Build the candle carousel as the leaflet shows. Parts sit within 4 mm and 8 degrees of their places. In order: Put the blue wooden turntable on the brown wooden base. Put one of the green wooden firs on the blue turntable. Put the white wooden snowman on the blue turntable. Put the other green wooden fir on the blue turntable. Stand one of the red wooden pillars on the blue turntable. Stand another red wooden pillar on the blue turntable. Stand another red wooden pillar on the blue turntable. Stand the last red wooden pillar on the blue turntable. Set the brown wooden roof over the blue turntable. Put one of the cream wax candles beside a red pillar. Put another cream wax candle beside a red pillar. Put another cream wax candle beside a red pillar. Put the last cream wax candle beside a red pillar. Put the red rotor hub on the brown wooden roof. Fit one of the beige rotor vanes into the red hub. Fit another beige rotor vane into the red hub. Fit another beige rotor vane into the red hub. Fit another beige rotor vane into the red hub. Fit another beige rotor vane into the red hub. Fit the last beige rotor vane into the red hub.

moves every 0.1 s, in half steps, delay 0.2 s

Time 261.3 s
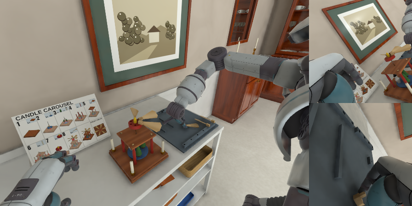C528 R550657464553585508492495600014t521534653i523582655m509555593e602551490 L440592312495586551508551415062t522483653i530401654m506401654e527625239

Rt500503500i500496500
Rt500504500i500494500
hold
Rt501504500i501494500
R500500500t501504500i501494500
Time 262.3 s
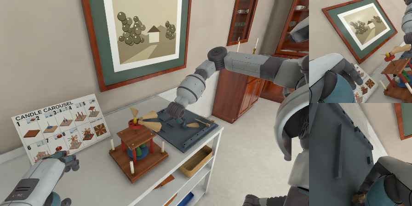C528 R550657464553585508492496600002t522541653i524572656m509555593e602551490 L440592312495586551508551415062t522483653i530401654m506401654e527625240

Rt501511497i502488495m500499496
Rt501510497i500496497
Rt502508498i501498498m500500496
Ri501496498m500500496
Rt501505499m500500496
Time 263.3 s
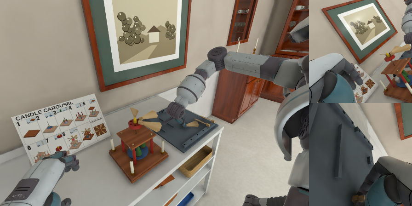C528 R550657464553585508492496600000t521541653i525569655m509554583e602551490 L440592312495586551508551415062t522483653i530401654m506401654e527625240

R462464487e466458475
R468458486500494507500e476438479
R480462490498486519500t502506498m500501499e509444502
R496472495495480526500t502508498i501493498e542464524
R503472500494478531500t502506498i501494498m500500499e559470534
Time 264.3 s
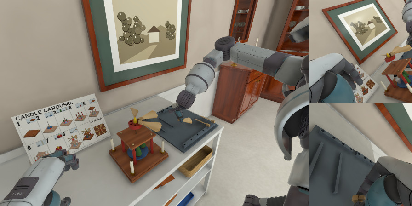C528 R542644461523597511471496596000t522542653i525569655m509556579e611537494 L441592312495586551508551415062t522483653i530401654m506401654e527625240

R509488502485478526500
R505486504484478528500
R505486504484478528500
R505486504482478527500e600510523
R505486504482478527500
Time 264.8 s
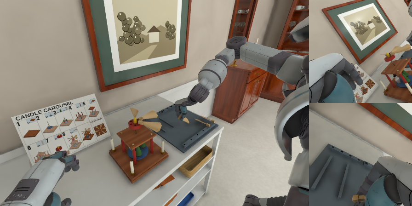C528 R542639460497600502453497588000t522542653i524569655m509556579e634537502 L440592312495586551508551415062t522483653i530401654m506401654e528625240

R505486504481478526500
R504484505481476526500
R507490508479476524500
R507490508478478523500e597522500
R504488508476478522500
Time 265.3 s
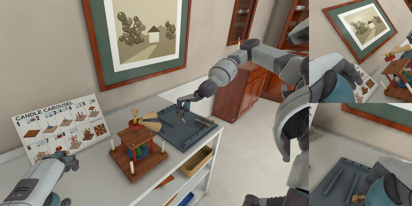C528 R542635460476596484436497577000t522542653i524569655m509556579e660541507 L440592312495586551508551415062t522483653i530401654m506401654e527625239

R504488508476478522500
R507496510474478521500
R507492510473478520500
R510494513474478518500
R512496514472478517500
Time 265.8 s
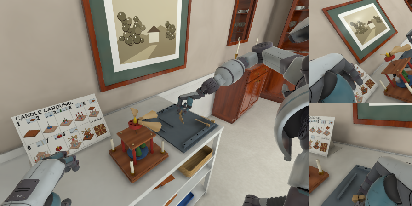C528 R542631461464584459422497563000t522542653i524569655m509556579e682546506 L440592312495586551508551415062t522483653i530401654m506401654e527625240

R511500516472478517500
R510504517471478516500
R510508520471480516500e454440501
R510510520472480514500e460474503
R514520511470478510500e465508506
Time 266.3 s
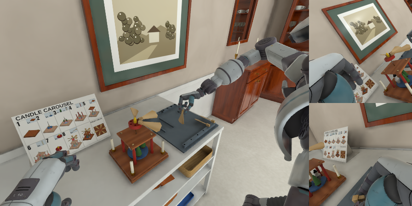C528 R545629463464566434411498546000t522542653i524569655m509556579e685540505 L441592312495586551508551415062t522483653i530401654m506401654e527625240

R513518510471476508500e465524506 Le499500502
R511524508470476507500e464540508
R507520508470478507500e464548508
R506526505470478507500e460558507
R506530502470478507500e458568506
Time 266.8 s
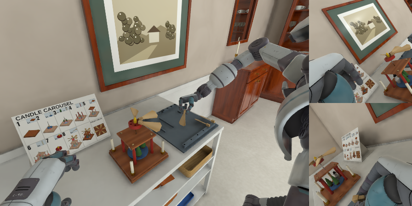C528 R549632465474542413404499528000t522542653i524569655m509556579e676541506 L441592312495586551508551415062t522483653i530401654m506401654e527625240

R503524502471480506500e460568503
R503530500473482502500e464570501
R500520500480488503500t503511497i502490497m500500499e476552499
R501512498490494500500t502506498i501494498e486526499
Rt502508498i501493498
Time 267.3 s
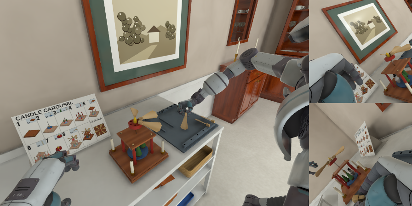C528 R551638465490518402401499510000t522542653i524569655m509556579e667557508 L440592312495586551508551414062t522483653i530401654m506401654e527625240

Rt501505499i500495499
Rm500500501
R500500503500504500500i501494498
R501502508500508500500
R504504511500510500500e528514499
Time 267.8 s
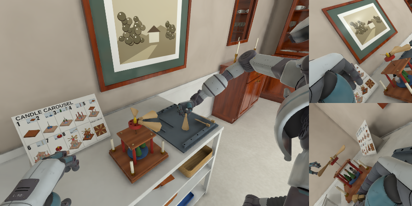C528 R551639465491516402400499509000t522542653i524570656m509556579e665560508 L440592312495586551508551415062t522483653i530401654m506401654e527625240

R502504511e521518498
R502504511e511514498
R500502513e506510499
R502504511e506510499
R500504510e506510499
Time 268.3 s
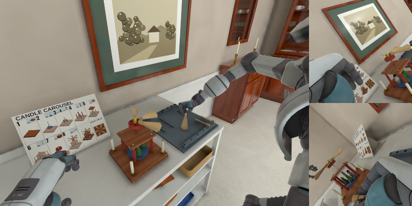C528 R551640467486516402401499514001t522542653i524570655m509556579e669563507 L441592312495586551508551415062t522483653i530401654m506401654e527625240

R500504510504500501500e506506499
R502504511507500500500e508504499
R502502511510500500500e513500500
R502504511511500498500e510498500
R500504510511500498500e510496500
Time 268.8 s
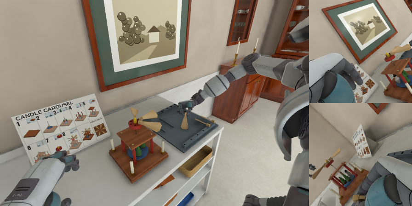C528 R551641470486519403401498514001t522542653i524570655m509556579e671565507 L440592312495586551508551415062t522483653i530401654m506401654e527625240

R499500512511500498500e510494500
R501504508511500498500e510496500
R500504510513500500500
R500504510513500500500
R500504510514500498500
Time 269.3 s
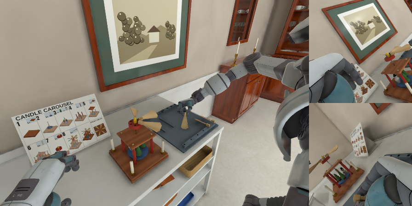C528 R552642473486529405401498514001t522542653i524570655m509556579e674564507 L440592312495586551508551415062t522483653i530401654m506401654e527625240

R501504508514500498500
R501504508514500498500
R501506508516500499500
R500504507513500500500
R501506506513500500500e508496499
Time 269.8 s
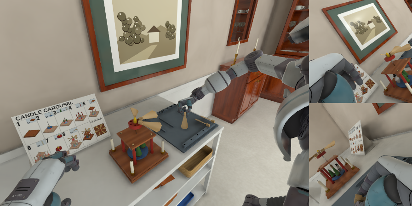C528 R552644476487541410401498514001t522542653i524570655m509556579e675561507 L440592312495586551508551415062t522483653i530401654m506401654e527625240

R501506508514500498500
R501506508516500499500e511496498
R501506506516500499500
R500506507514500498500e507496500
R500506507514500498500
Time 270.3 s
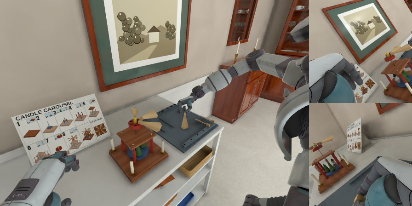C528 R552646478487552415401497513001t522542653i524570655m509556579e677559507 L440592312495586551508551415062t522483653i530401654m506401654e527625240

R500506507516500499500
R501504506516500499500
R502508504517498498500
R501508506517500498500
R499506504516500499500
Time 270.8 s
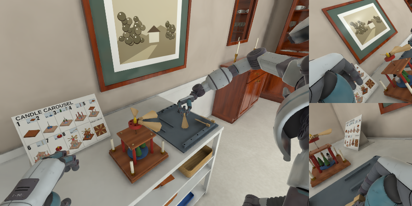C528 R552648480488563423401497513001t522542653i524570655m509556579e678556507 L440592312495586551508551415062t522483653i530401654m506401654e527625240

R501508506516500499500
R500508503516500499500
R500506503516500499500e503490500
R500510503517500498500e506494499
R499510504517500498500
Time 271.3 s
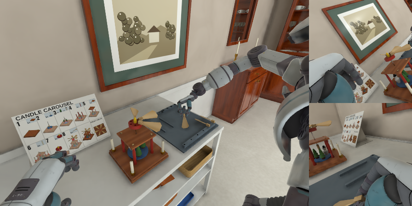C528 R552650482489573433401496512001t522542653i524570655m509556579e678552507 L440592312495586551508551415062t522483653i530401654m506401654e527625240

R500508503516500499500
R500508503516500499500
R500508503517500498500
R500510500517500498500
R500508500514500498500
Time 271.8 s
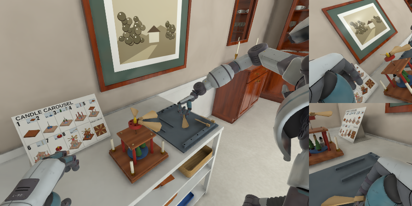C528 R552653483490582444401496512001t522542653i524570655m509556579e678549507 L440592312495586551508551415062t522483653i530401654m506401654e527625240

hold
hold
hold
hold
R500504500
R500508500
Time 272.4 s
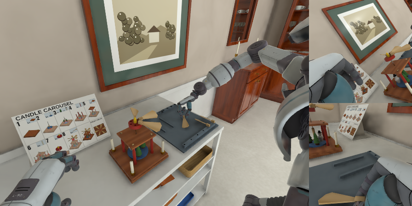C528 R552654483490586450401496512001t522542653i524570655m509556579e676545507 L440592312495586551508551415062t522483653i530401654m506401654e527625240

R500510500
R500508500t500504499i501496499
Rt500502500i500499500
Rt500499500i500501500
hold
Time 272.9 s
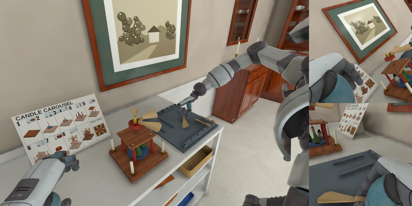C528 R552656483491586450401496512001t522542653i525570655m509556579e675546507 L440592312495586551508551415062t522483653i530401654m506401654e527625240

Rt500499500i500501500
Rt500499500i500501500
Rt500497500i499503500
Rt500493500i499508500m500499503
Ri499509500m500498505
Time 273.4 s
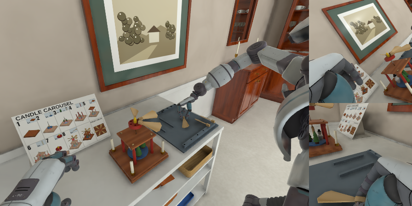C528 R552656483491586450401496512003t522540653i524572655m509556579e675546507 L440592312495586551508551415062t522483653i530401654m506401654e527625240

Rt499496500m500499509
Rt499500500
Rt500502500m500501505
R500498500m500500503
R500490500t500501500m500500503
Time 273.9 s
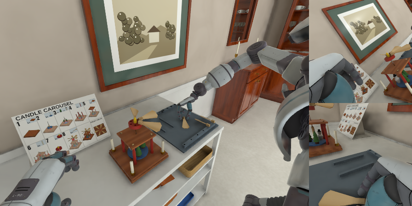C528 R552656483491586450401496512014t521534653i523581655m509554587e675546507 L440592312495586551508551415062t522483653i530401654m506401654e527625240

R500480500502500501500m500500503
R500472500501500506500
R503470500500500513500m500500502
R507472498502498524500
R511476498504498535500
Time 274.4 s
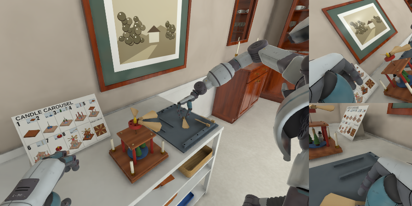C528 R552652483489586451401494511012t521535653i523581655m509554592e677544507 L440592312495586551508551415062t522483653i530401654m506401654e527625240

R514484501502500537500e585578484
R514490501502502534500e572570481
R512492497507502528500e559554482
R515496494514502521500
R516494492520504513500
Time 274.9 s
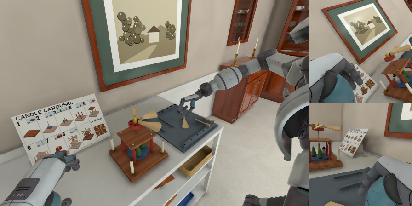C528 R554647483467582453406468510012t521535653i523581655m509554593e695559504 L441592312495586551508551415062t522483653i530401654m506401654e527625240

R517496490526506505500
R514496491531506498500
R509500492531506496500
R506500492528504496500
R505502494526504495500
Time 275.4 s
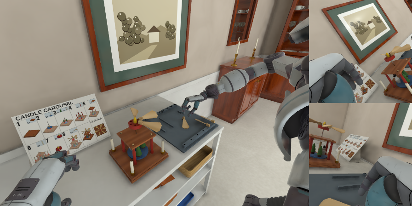C528 R558646482458586472409458506012t521535653i523581655m509554593e705561501 L441592312495586551508551415062t522483653i530401654m506401654e527625240

R505500496522504494500
hold
hold
hold
hold
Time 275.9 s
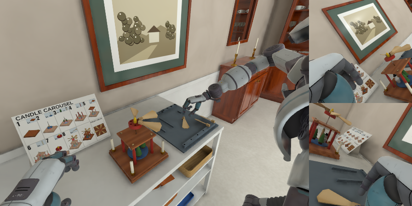C528 R559646482461592491408461501012t521535653i523581655m509554593e701550502 L440592312495586551508551415062t522483653i530401654m506401654e527625240

hold
Re501508498
hold
Re510514497
hold
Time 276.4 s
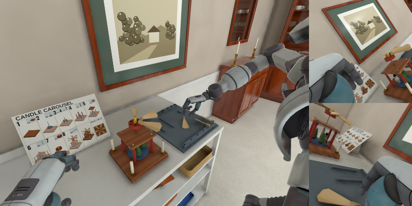C528 R559646482461592491408461501012t521535653i523581655m509554593e701550502 L440592312495586551508551415062t522483653i530401654m506401654e527625240

Re510514497
hold
Re510516497
hold
R500500500e510514497
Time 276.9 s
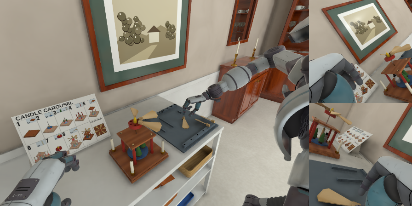C528 R559646482461592491408461501012t521535653i523581655m509554593e703553501 L440592312495586551508551415062t522483653i530401654m506401654e527625240

Re511518496
hold
Re508518496
hold
Re511518496
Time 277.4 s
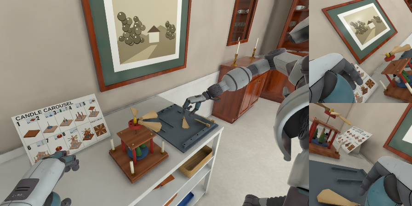C528 R559646482461592491408461501012t521535653i523581655m509554593e705556501 L440592312495586551508551415062t522483653i530401654m506401654e527625240

hold
Re512524494
hold
Re512522494
Re513526492
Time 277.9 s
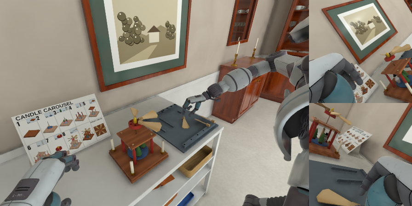C528 R559646482461592491408461501012t521535653i523581655m509554593e707561500 L440592312495586551508551415062t522483653i530401654m506401654e527625240

hold
Re510524493
Re512530491
Re512530491
Re510524493
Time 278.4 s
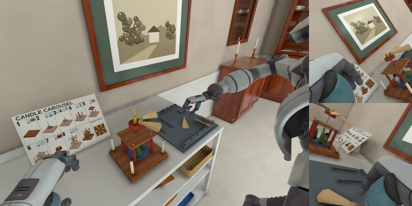C528 R559646482461592491408461501012t521535653i523581655m509554593e710566498 L440592312495586551508551415062t522483653i530401654m506401654e527625240

Re512528491
Re510530490
Re510530490
Re510530490
hold
